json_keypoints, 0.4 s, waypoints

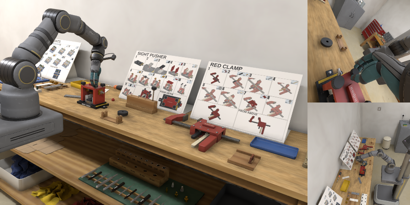R 449 11 122, 0 0 -100, -88 -48 0, 19, tips 12 24 105, 20 54 105, 5 55 105. Base. Camera -444 -924 422, 80 53 -28, 57 -82 7
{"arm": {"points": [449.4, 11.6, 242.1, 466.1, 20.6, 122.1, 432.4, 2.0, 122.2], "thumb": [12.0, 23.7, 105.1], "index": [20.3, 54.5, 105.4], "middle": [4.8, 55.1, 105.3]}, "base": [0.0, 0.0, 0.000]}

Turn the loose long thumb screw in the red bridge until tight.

{"arm": {"points": [448.8, 11.8, 245.3, 452.9, 34.2, 125.3, 445.0, -10.8, 125.3], "thumb": [12.3, 18.8, 104.6], "index": [20.3, 59.0, 105.3], "middle": [4.7, 59.4, 105.2]}, "base": [-0.1, 0.2, 0.001]}
